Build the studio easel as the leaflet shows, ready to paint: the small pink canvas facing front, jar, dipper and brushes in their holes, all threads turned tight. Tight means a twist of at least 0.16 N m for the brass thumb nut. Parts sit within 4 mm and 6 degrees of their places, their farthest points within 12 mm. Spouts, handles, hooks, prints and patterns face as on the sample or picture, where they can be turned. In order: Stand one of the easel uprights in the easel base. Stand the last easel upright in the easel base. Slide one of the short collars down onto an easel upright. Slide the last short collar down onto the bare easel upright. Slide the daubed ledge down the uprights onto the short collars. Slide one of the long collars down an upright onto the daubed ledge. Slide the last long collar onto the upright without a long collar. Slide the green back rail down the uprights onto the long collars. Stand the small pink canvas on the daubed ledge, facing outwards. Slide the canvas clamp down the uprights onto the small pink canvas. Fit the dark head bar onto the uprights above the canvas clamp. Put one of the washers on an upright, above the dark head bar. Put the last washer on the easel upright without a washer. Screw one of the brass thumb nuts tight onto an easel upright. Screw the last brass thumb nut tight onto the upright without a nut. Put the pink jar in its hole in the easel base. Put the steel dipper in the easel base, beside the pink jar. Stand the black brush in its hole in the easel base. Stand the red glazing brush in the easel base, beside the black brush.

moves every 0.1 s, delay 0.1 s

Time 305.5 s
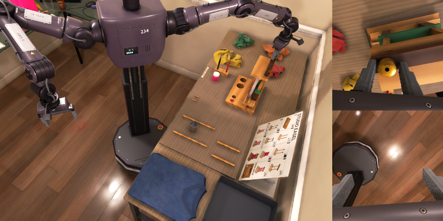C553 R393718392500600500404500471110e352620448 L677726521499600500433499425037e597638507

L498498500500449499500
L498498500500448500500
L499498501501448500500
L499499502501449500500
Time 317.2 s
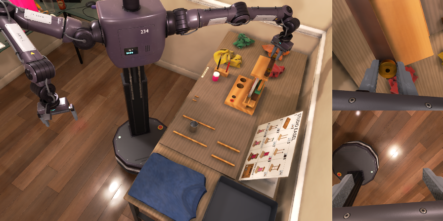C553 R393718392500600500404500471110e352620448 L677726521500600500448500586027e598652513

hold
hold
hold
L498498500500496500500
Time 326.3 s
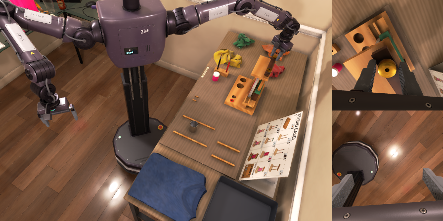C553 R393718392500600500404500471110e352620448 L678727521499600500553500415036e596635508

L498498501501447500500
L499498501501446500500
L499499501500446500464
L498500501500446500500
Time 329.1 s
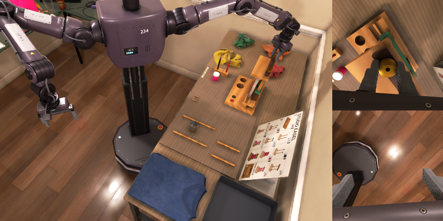C553 R393718392500600500404500471110e352620448 L677727521499600500536501407027e596635508

L499500501500518500500
L498500502500521500500
L498500501500521500500
L499500501500521500500
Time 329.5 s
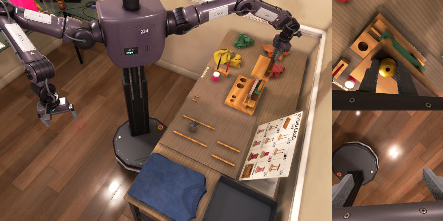C553 R393718392500600500404500471110e352620448 L677727521500600500510500401027e596635507

L499500501500521500500
L499500501499521500500
L499500501499522500500
L499500501500522500500
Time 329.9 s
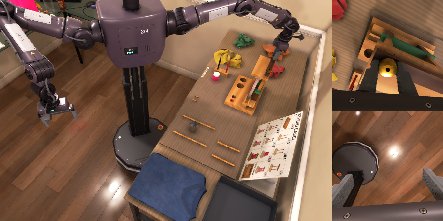C553 R393718392500600500404500471110e352620448 L677727521500600500477500403027e597636507

L499500501500521500500e502507499
L498500501500521500500
L498500501500520500500
L499500500500515500500
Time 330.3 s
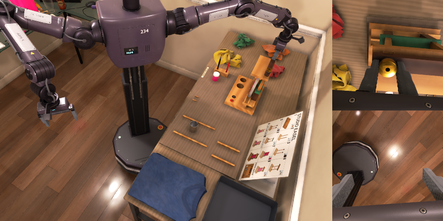C553 R393718392500600500404500471110e352620447 L677727521500600500446500416027e597637507

L499500500500510500500
L499500500500507500500
L499500500499507500500
L498500500499507500500
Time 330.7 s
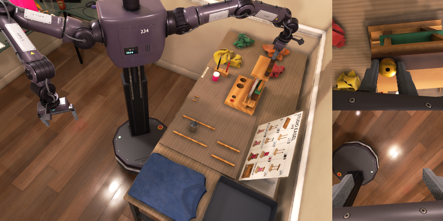C553 R393718392500600500404500471110e352620447 L677727521500600501434500425027e597639507

L498500500500508500500
L498500500500513500500
L498500500500517500500
L499500500499515500500
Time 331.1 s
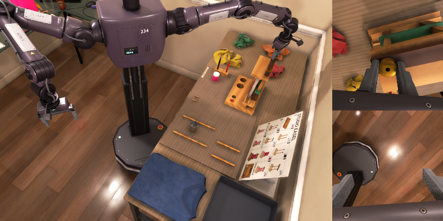C553 R393718392500600500404500471110e352620447 L677727521500600501421500438027e597639507

L499500500499510500500
L498500500500507500500
L498500500500507500500
L499500499500508500500
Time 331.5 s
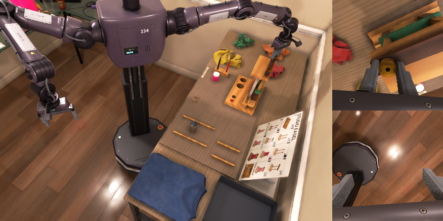C553 R393718392500600500404500471110e352620447 L677727521500600501413500451027e598640507

L499500499499508500500
L499500500499507500500
L498499501500497500500
hold
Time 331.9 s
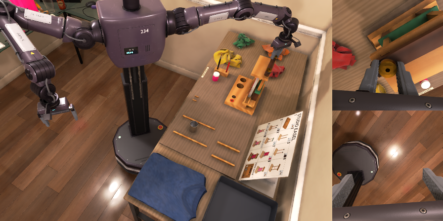C553 R393718392500600500404500471110e352620447 L677727521500600500409500459027e598642508

hold
hold
hold
L499499500500509500500
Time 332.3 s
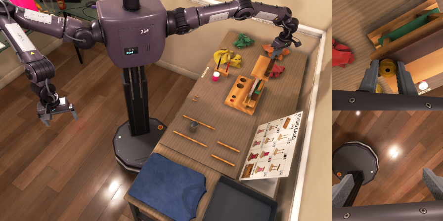C553 R393718392500600500404500471110e352620448 L677727521500600500410500456027e598641507

L499499500500520500500
L498499501500525500500
L498499501500525500500
L498499501500525500500
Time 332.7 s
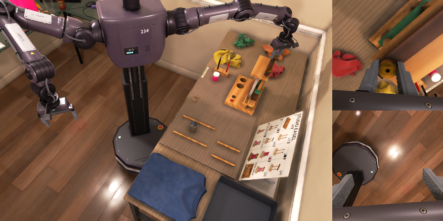C553 R393718392500600500404500471110e352620448 L677727521500600501402500483027e598643508

L498499501500526500500
L498499501500526500500
L499499501500526500500
L498499500499525500500
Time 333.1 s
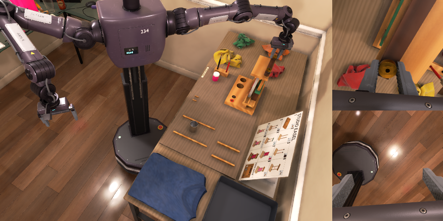C553 R393718392500600500404500471110e352620448 L677727521500600501402500521027e598646509

L498498501499523500500
L498498501500515500500
hold
hold
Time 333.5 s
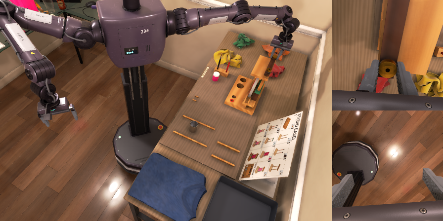C553 R393717392500600500404500471110e352620448 L678727521500600501411500546027e598649511

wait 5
L498498500500500500515
hold
hold
hold
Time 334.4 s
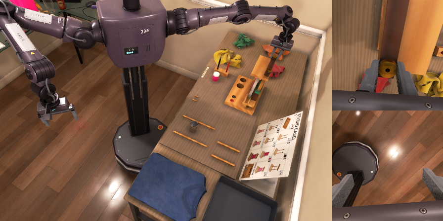C553 R393718392500600500404500471110e352620448 L678727521500600501411500546032e598649511

hold
hold
L498499501
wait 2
L498493501
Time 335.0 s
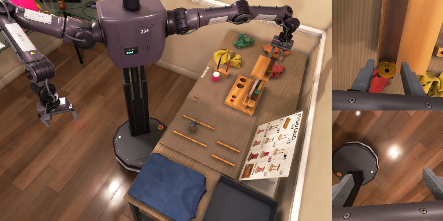C553 R393718392500600500404500471110e352620448 L677727521500600501411500546042e598649511

L496488503500500500525
L490483508
L482482514500499500500e499479493
L471488521498494500500e500469478
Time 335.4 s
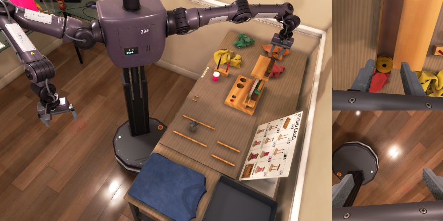C553 R393718392500600500404500471110e352620448 L676722523500600501411499546042e598647512

L462496527497488499500e500470470
L457509526496480499500e499477472
L456521521494474499500e498486481
L457530515493470498500e499493488
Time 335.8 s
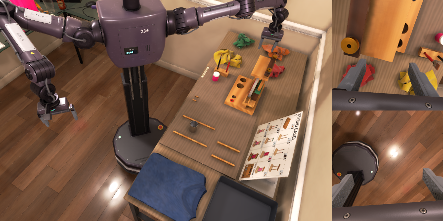C553 R393718392500600500404500471110e352620447 L662721533501600497404502529067e597635500

L459534510492467496500e499494492
L460535506491467495500
L459536503490468494500
L458536502489469493500
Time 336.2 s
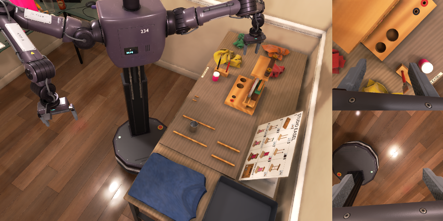C553 R393717392500600500404500471110e352620447 L644736539511598486402508480067e596632497

L458536504489470491500
L459537507488473489500
L459537509486476488500
L461537513485479488500
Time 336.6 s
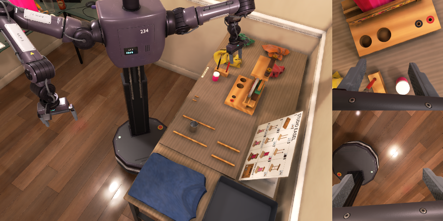C553 R393718392500600500404500471110e352620447 L626752541532592478423512438067e597636505

L464535515485482488500
L473526513489488491500
L482517511493494494500
L486513508495497496500
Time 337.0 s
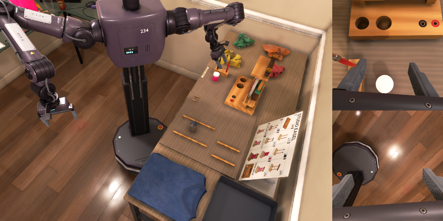C553 R393717392500600500404500471110e352620447 L612767547552580471444506417067e595658522

L486513508496497497500
L487514508496497497500e485518522
L484519511495497496500e478518530
L478524519495496496500e469523536
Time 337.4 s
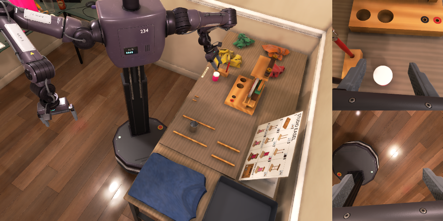C553 R393718392500600500404500471110e352620447 L606774550557575467448502414067e590669530

L477524517496497497500e469524530
L483517513499499498500e478517518
L491510506
L497505501500500500500
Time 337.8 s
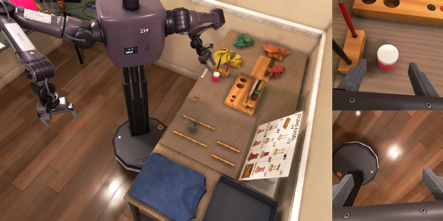C553 R392717392500600500404500471110e352620447 L598783558562571466452500412067e579678543

hold
hold
L500499501
hold
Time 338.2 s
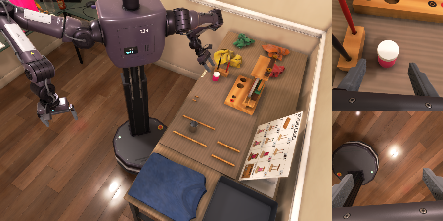C553 R393718392500600500404500471110e352620447 L597784558562571466452500412067e577679544

hold
L501500501
hold
hold
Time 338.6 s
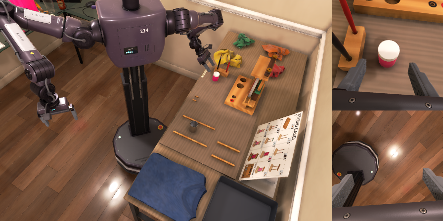C553 R392718392500600500404500471110e352620447 L597784559562571466452500412067e577679544

L500500500
hold
L500501500
L504505498
L509511495
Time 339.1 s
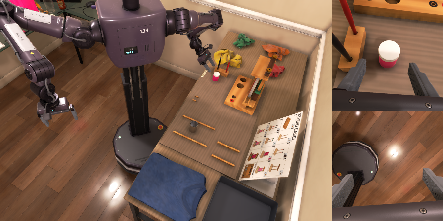C553 R393718392500600500404500471110e352620447 L598785558562571466452500412067e577679544

L515518491
L520523488
L519522489
L514517492
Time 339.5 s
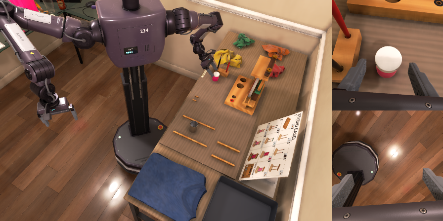C553 R393718392500600500404500471110e352620447 L605793554562570465452500412067e577682543

L509510496
L505505498
L502502499
L500501500500499500500
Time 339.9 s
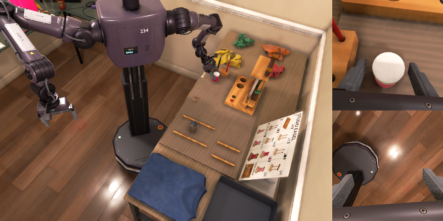C553 R393718392500600500404500471110e352620447 L609798552562571466452500412067e576684542

hold
L499500500500500500460
L499499500500500500460
L500499500500500500460
hold
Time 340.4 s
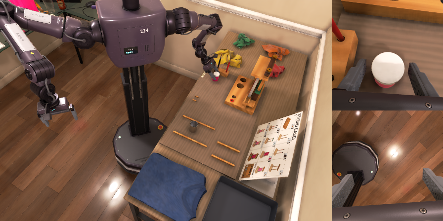C553 R393718392500600500404500471110e352620447 L608798552562571466452500412067e576684542

L500500501500500500460
L499500501500500500490
L499500501500500500490
L499500500500500500490
hold
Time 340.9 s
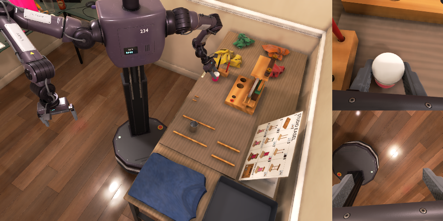C553 R393718392500600500404500471110e352620447 L608798552562571466452500412043e576684542

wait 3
L500495500
L501490499500498501500
L506485495500492503500
L512482490500484505500
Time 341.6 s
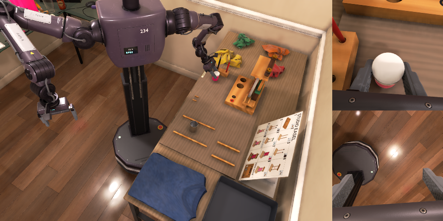C553 R393718392500600500404500471110e352620447 L609796552562571467454500411043e578682541

L521484488500476506500
L529488489500469506500
L533489497501466503500
L535489506502466500500
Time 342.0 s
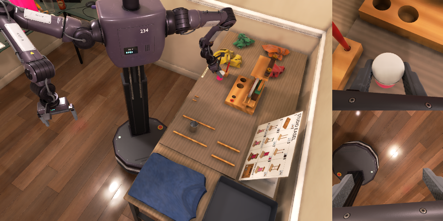C553 R393718392500600500404500471110e352620447 L617789547564576489487497401043e591667529

L535489514503467497500
L533488519504469495500
L525489518503476495500
L516492514502484496500
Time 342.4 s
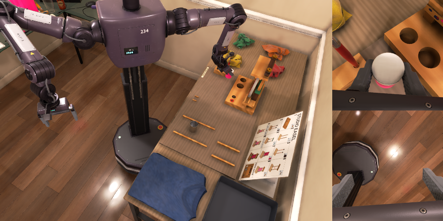C553 R393718392500600500404500471110e352620447 L633785550563574524535500406043e597657517

L508496509502491497500
hold
hold
hold
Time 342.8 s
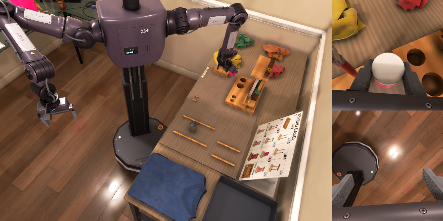C553 R393718392500600500404500471110e352620447 L638783554561571535550500413043e597656517

hold
L499500500
hold
L499500500
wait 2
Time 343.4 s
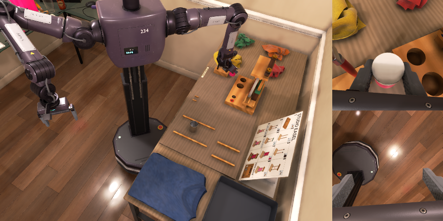C553 R393718392500600500404500471110e352620447 L638783554561571535550500413043e597656517

L507500498
L517501495
L529503491499500500500
L537506488
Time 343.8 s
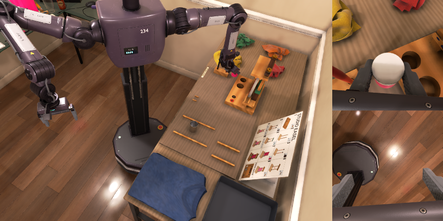C553 R393718392500600500404500471110e352620447 L643784552561571535550500413043e597657517

L537507488
L530508491
L518509495
L506509498
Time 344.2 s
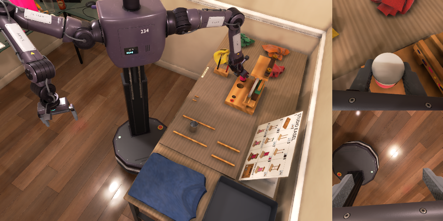C553 R393718392500600500404500471110e352620447 L658788546561571535550500413043e595663520

L500506499
L499503500
hold
hold
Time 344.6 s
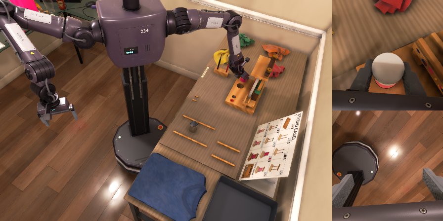C553 R393718392500600500404500471110e352620447 L659791546561571535550500413043e594667522

L499499500
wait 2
L499501501
L499504501
L499508500
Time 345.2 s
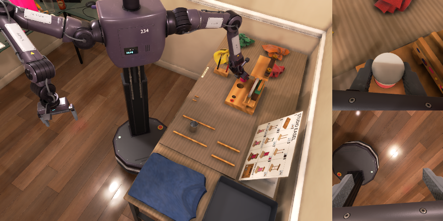C553 R393718392500600500404500471110e352620447 L659792546561571535550500413043e594668522

L499510500
L499508501
L499504501
L499501500
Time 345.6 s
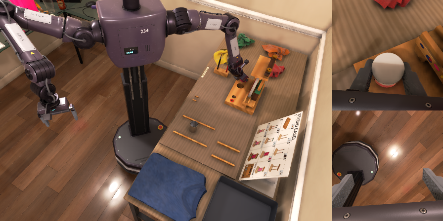C553 R393718392500600500404500471110e352620447 L659796546561571535550500413043e592673523

L498500500500500500520
hold
hold
hold
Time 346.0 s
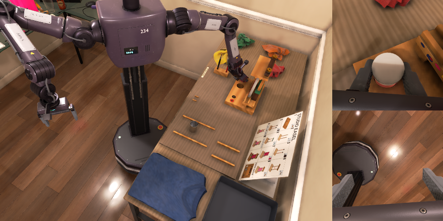C553 R393718392500600500404500471110e352620447 L659796546561571535550500413043e592674524

hold
hold
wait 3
L496495498
L491490495
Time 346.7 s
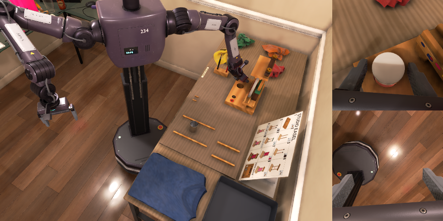C553 R393718392500600500404500471110e352620447 L659796546561571535550500413063e592674524

L484483490
L476479485500500500509
L469480476500501500500
L463484468500502500500
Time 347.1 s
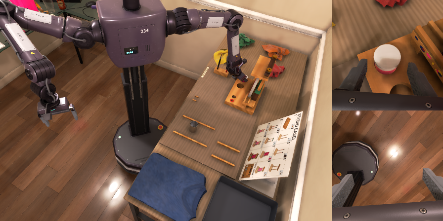C553 R393718392500600500404500471110e352620447 L652790541561571535549500413063e595664520

L459489461501504501500
L456495457501505501500
L455497456501506501500
L455498456501508501500
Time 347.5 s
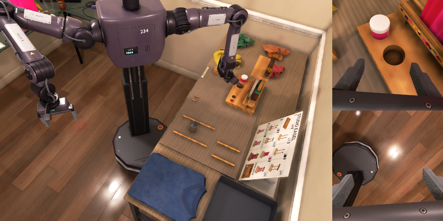C553 R393718392500600500404500471110e352620447 L634785525563571532545501410072e597657516

L455498456501509501500
L454498456501510501500
L454498456501511501500
L455497456500512500500
